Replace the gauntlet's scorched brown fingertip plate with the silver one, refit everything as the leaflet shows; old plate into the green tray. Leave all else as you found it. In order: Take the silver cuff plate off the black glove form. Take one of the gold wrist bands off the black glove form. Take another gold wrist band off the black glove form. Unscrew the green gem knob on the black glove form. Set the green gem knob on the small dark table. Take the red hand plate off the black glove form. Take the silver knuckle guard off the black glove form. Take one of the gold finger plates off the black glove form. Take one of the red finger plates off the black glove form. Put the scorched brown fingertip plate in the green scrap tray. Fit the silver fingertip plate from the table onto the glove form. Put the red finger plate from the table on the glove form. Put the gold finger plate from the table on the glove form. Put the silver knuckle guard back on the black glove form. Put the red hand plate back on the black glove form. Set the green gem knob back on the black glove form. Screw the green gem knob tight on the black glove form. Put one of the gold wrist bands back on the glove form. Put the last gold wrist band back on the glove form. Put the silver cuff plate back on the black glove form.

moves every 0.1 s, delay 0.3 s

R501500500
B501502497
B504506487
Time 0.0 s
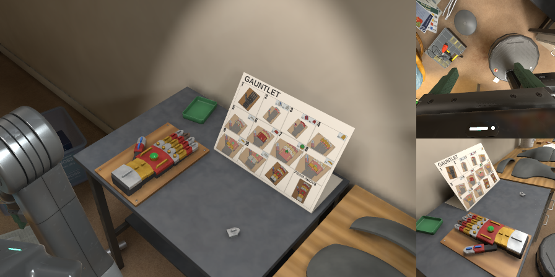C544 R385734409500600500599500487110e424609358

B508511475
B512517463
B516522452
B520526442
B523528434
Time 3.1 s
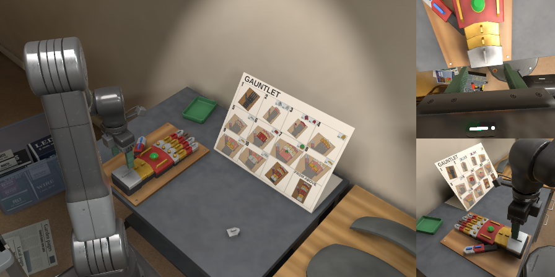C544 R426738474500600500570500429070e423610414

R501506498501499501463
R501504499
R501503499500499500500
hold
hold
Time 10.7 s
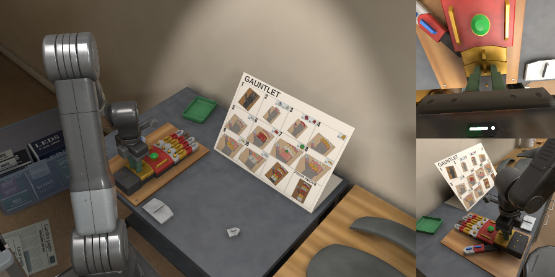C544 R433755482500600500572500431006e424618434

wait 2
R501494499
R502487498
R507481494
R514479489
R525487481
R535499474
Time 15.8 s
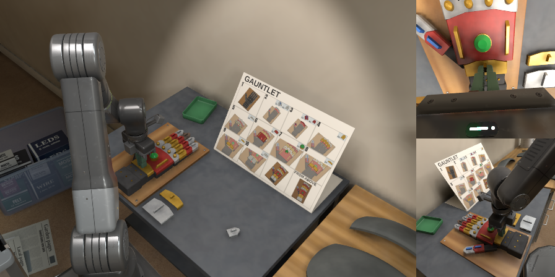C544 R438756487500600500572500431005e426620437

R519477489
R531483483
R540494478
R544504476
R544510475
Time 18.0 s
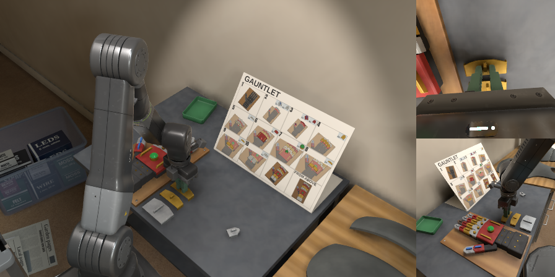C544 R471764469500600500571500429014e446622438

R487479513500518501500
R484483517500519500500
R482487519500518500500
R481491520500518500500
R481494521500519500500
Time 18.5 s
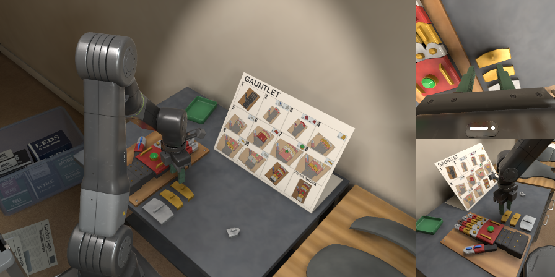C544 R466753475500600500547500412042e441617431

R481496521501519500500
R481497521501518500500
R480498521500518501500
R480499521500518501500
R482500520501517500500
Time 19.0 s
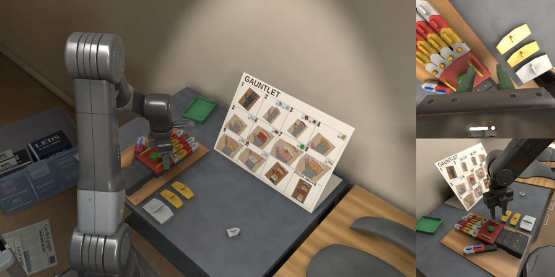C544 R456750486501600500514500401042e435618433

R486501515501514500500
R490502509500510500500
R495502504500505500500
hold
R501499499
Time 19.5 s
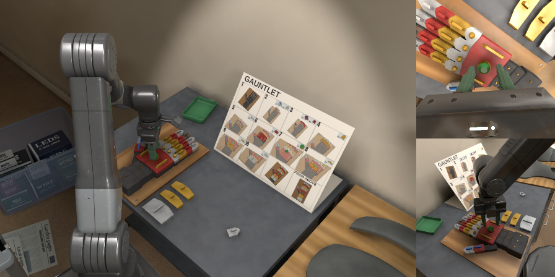C544 R447750496500600500486500401042e431621438

hold
hold
hold
R500506499
R500511498
R500512498500500501500
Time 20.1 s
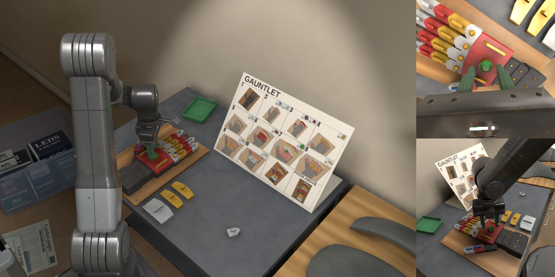C544 R447750496500600500485500401042e431621439

R500509499
R501506499
R501503499
R500501499
hold
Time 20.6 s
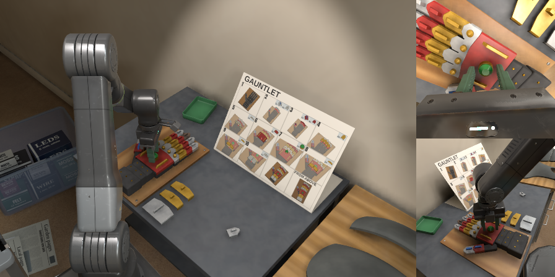C544 R447756496499600500485500401042e431623443

R500499499500500500460
R500499498500500500460
R500499498500500500460
R500500499500500500469
hold
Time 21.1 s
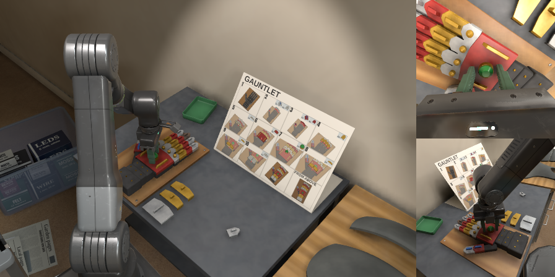C544 R447756496499600500485500401041e431623443

hold
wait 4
R500500499500479500500
R500500499501457500500
R500500499501448500500
R500500499501448500500
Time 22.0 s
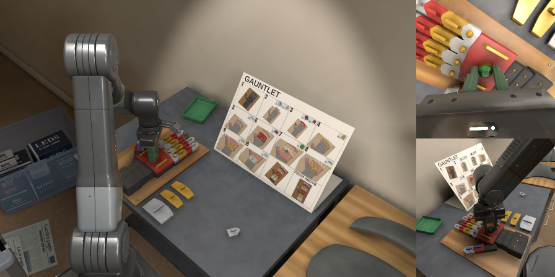C544 R447756496500600500497500400029e431623443

R500500499501448500500
R500500499501448500500
R500500499500448500500
R500500499500448500500
R500500499500449500500
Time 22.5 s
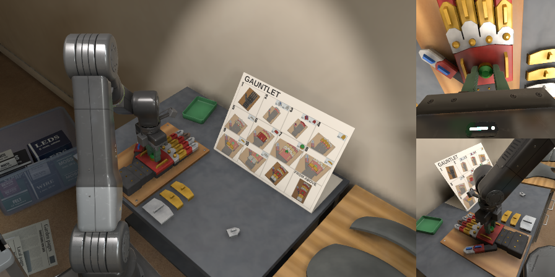C544 R447756496500600500581500441029e431623443

R500500499500449500500
R501500499500448500500
R501500499500448500500
R501500499500448500500
R501500499500448500500
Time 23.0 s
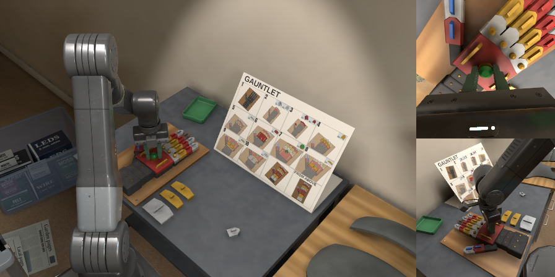C544 R447756496500600500594500533029e431623443

R501500499501448500500
R501500499500449500500
R501500499500449500500
R501500499500448500500
R501500499501448500500
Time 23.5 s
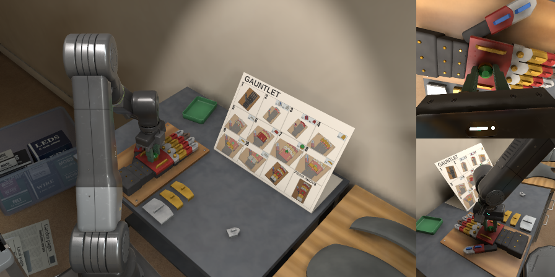C544 R447756496500600500526500597029e431623443

R501500499501448500500
R501500499501448500500
R501500499501448500500
R501500499500448500500
R501500499500452500510
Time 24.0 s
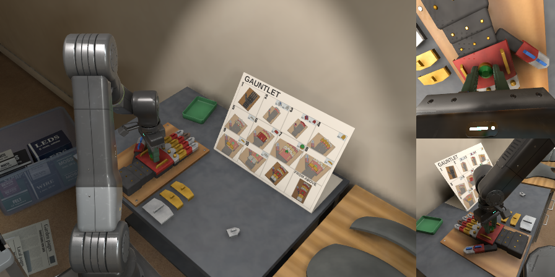C544 R447756496500600500435500576029e431623443

R501500499500470500508
hold
hold
hold
hold
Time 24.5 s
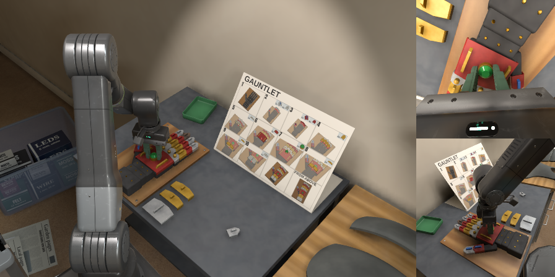C544 R447756496500600500402500520038e431623443

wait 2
R500499499501523500500
R500499499501546500500
R500499499500555500500
R500500499500555501500
R500500499500555501500
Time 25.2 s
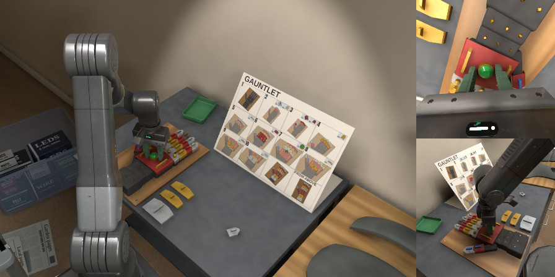C544 R447756496500600500409500542037e431623443

R500499499500556500500
R500499499499556500500
R500499499499555500500
R501500499500555500500
R500499499500555500500
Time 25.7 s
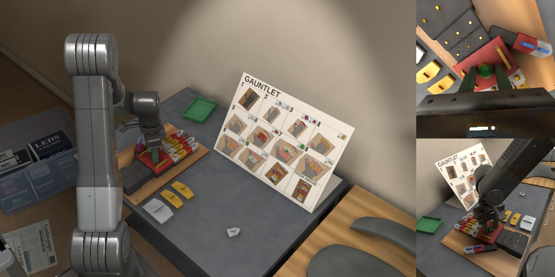C544 R447756496500600500491500600037e431623443

R500499498500556500500
R500499499500556500500
R500500499500555500500
R500500499500555500500
R500499499500556500500
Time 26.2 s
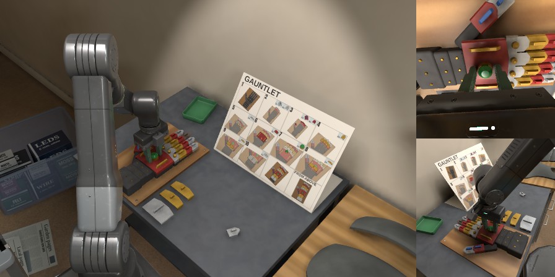C544 R447756496500600500581500558037e431623443

R500499499500556500500
R501499499500555501500
R501499498500555501500
R500499498500556500500
R500499499500556500500
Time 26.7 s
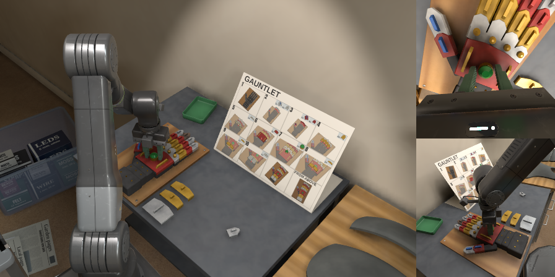C544 R447756496500600500591500459037e431623443

R500500499500555500500
R500500499500555500500
R500499499500555500500
R500499499500556500500
R500499499500556500500
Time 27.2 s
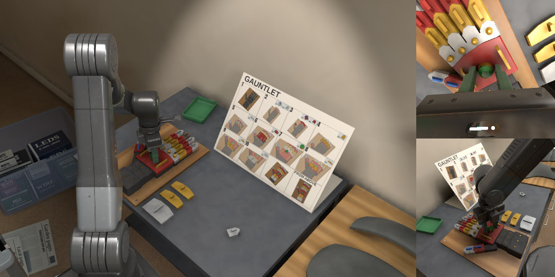C544 R447756496500600500511500401037e431623443

R500499499500555500500
R501499499500555500500
R501499499500552500500
R500500499500533500500
hold
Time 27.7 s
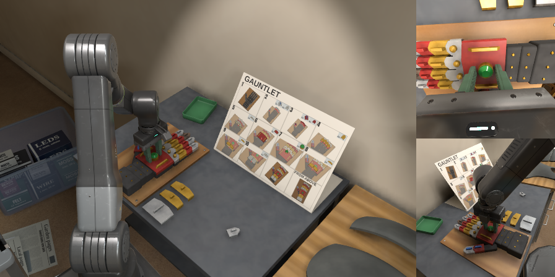C544 R447756496500600500420500440037e431623443

hold
R500499499501500500464
hold
hold
hold
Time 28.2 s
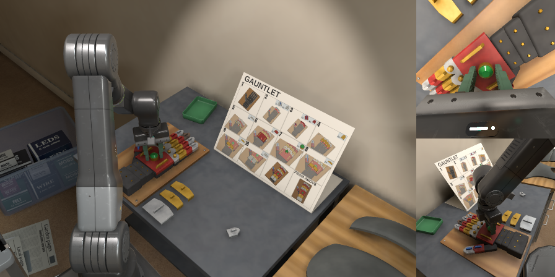C544 R447756496500600500403500476037e431624443

hold
hold
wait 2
R501499499500477500500
R501499499500453500500
R501499499500445500500
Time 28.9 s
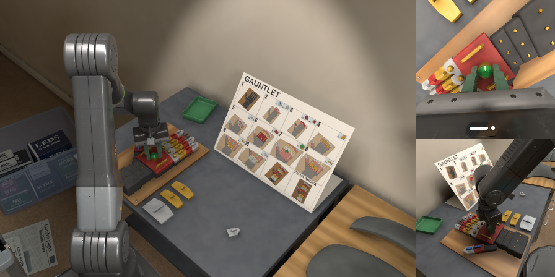C544 R447756496500600500403500476028e431623443

R501499499500444500500
R501499499500444500500
R501499499500444500500
R501499499500444500500
R501499499501444500500
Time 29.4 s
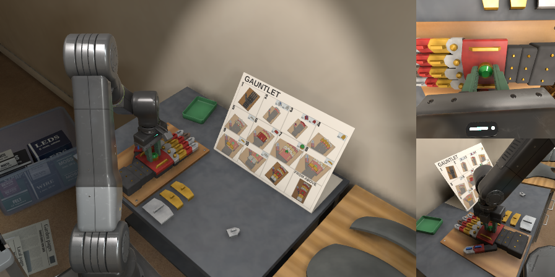C544 R447756496500600500454500411028e431623443

R501499499501444500500
R500499499500445500500
R500499499500445500500
R500499499501444500500
R500499499501444500500
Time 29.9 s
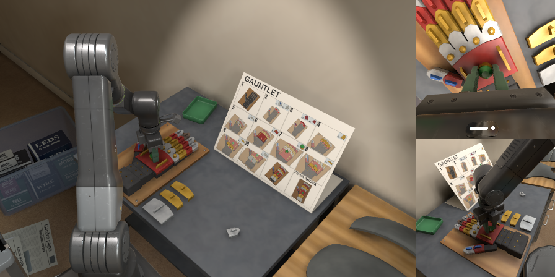C544 R447756496499600500554500416027e431623443

R500499499501444500500
R501499499501445500500
R501500499501445500500
R501500499501444500500
R501500499500444500500
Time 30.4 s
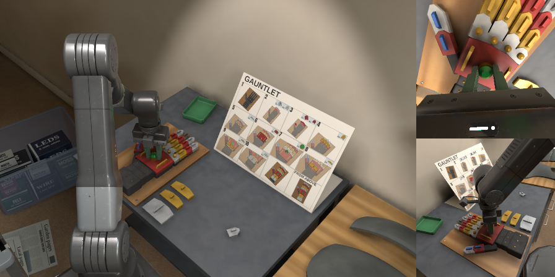C544 R447756496500600500600500505027e431623443

R501500499500445500500
R501500499500445500500
R501500499500444500500
R501500499501444500500
R501500499501445500500
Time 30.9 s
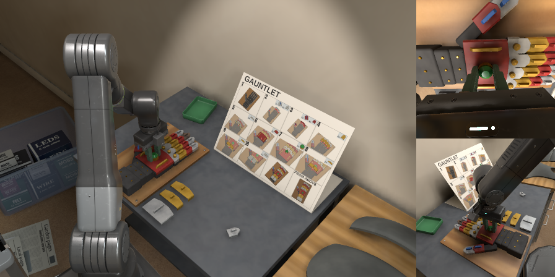C544 R447756496500600500547500588027e431623443

R501500499501445500500
R501500499501444500500
R501500499501444500500
R501500499501444500500
R501500499501448500510
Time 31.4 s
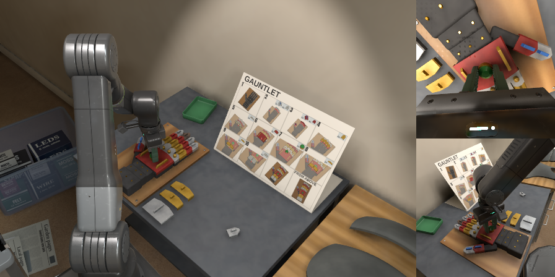C544 R447756496500600500447500585027e431623443

R501500499501468500509
R501500499501489500500
hold
hold
hold
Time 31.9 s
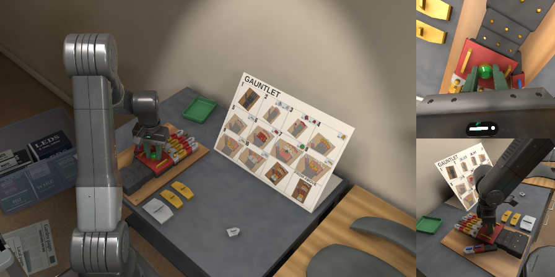C544 R447756496500600500402500520028e431623443

hold
hold
R500499499500523500500
R500499499500546500500
R500499499500555500500
R500499499500555501500
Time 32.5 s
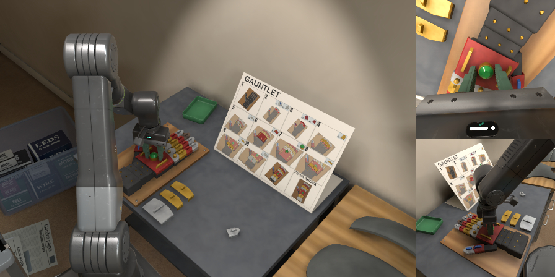C544 R447756496500600500403500524036e431623443

R500499499500555501500
R500499499500556500500
R500499499500556500500
R500500499500555500500
R501500499499555500500
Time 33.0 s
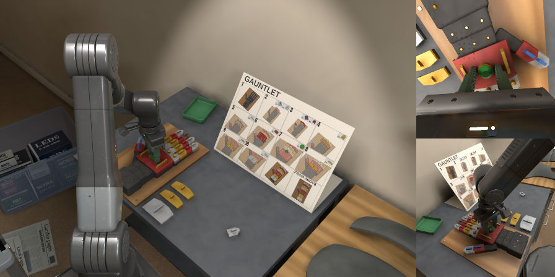C544 R447756496499600500470500595036e431623443

R500499499499556500500
R500499499500556500500
R500499499500555500500
R500499498500555500500
R500499499500556500500
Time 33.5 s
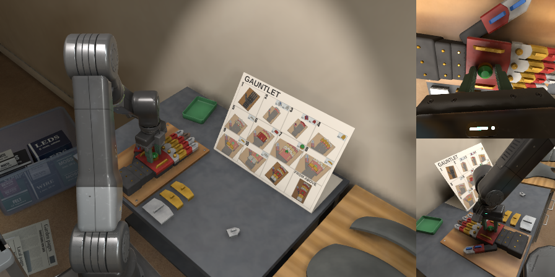C544 R447756496500600500568500574036e431623443

R500499499500556500500
R501499499500555500500
R501499499500555500500
R500499499500556500500
R500500499500556500500
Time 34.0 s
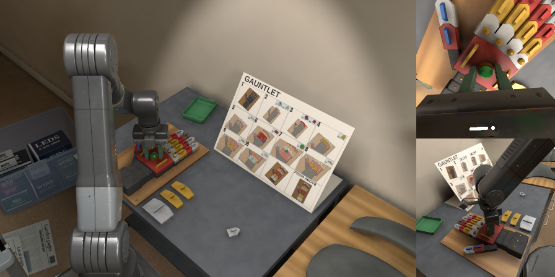C544 R447756496500600500598500479036e431623443

R500500499500555500500
R500499499501555500500
R500499498501555500500
R500499498500556501500
R500499499500556501500
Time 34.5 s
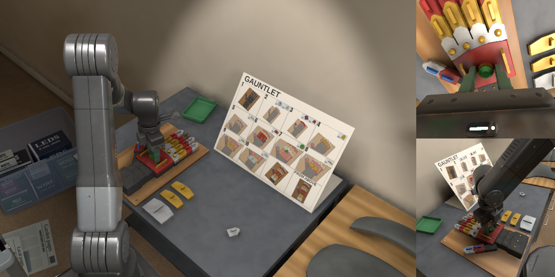C544 R447756496500600500531500405036e431623443

R501499499500555500500
R500499499500555500500
R500499499500556500500
R500499499500552500500
R500499499500532500500
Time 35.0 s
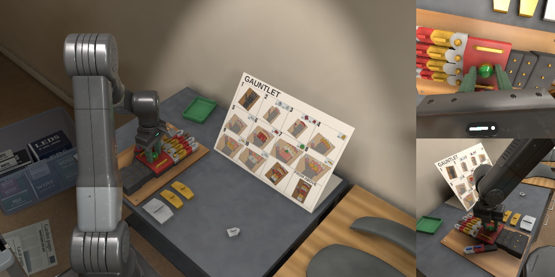C544 R447756496500600500434500425036e431623443

R500499499500511500500
hold
R501500499500500500464
hold
hold
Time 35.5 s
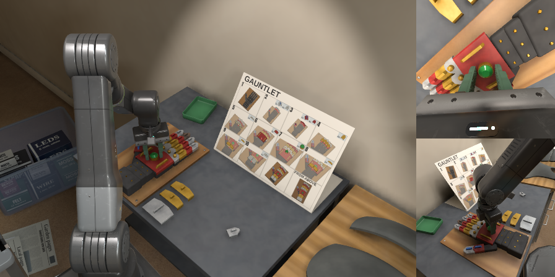C544 R447756496500600500403500476036e431623443

hold
hold
hold
hold
hold
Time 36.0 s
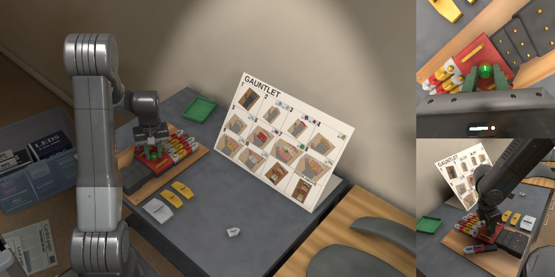C544 R447756496499600500403499476029e431623443

R501499499500477500500
R501499499501453500500
R501499499501445500500
R501499499501444500500
R501499499500444499500
R501499499501444499500
R501499499501443500500
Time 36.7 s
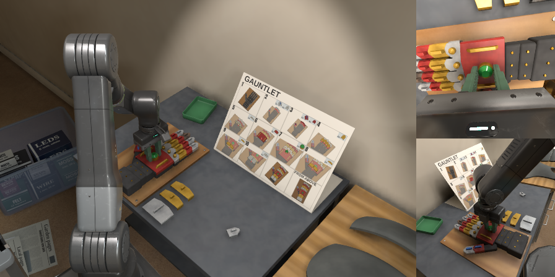C544 R447756496499600500445499416029e431623443

R501499499501444500500
R501499499501444500500
R501499499501444500500
R501499499501444500500
R501499499501444500500
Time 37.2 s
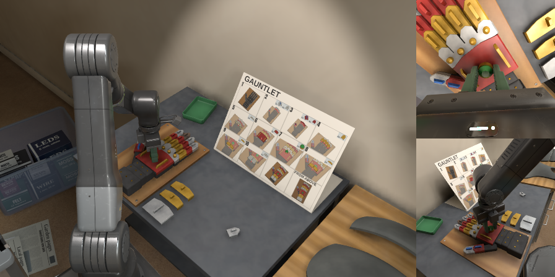C544 R447756496499600500544500410029e431623443

R501499499501444500500
R501499499501444500500
R501499499501443500500
R501499499501443500500
R501499499501444500500
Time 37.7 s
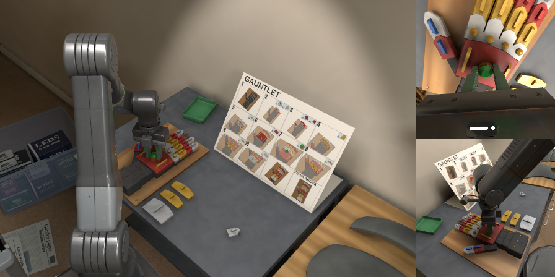C544 R447756496500600500600500493029e431623443

R500499499500444500500
R500499499500444500500
R500499499500444500500
R501499499500445500500
R500499499500445500500
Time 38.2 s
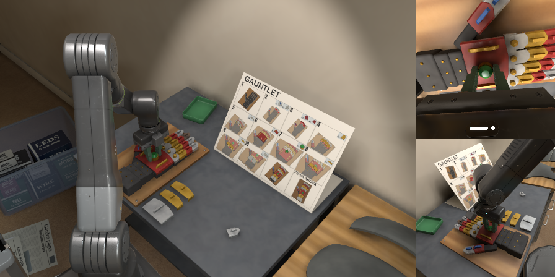C544 R447756496500600500555500583029e431623443

R500499499500444500500
R500500499501444500500
R500500499501445500500
R500500499500445500500
R500500499500444500500
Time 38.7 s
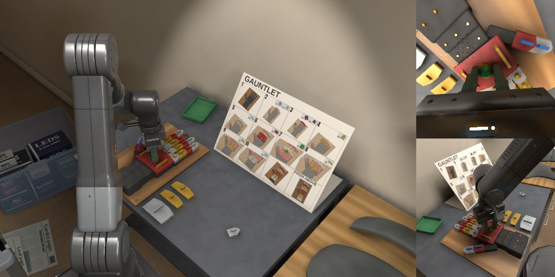C544 R447756496500600500456500590029e431623443

R500500499501448500510
R501500499500468500507
R501500499500488500500
hold
hold
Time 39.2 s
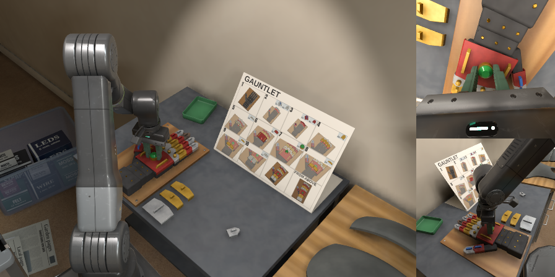C544 R447756496500600500402500522029e431623443

hold
R500499499
hold
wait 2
R500499498500523500500
R500499498500547500500
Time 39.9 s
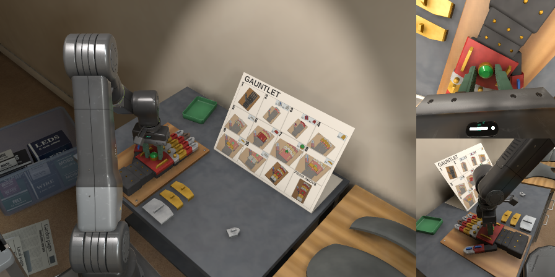C544 R447756496500600500402500520036e431623443

R500499499500555500500
R500499499500555500500
R500499499500556500500
R501499499500556500500
R501500499500555500500
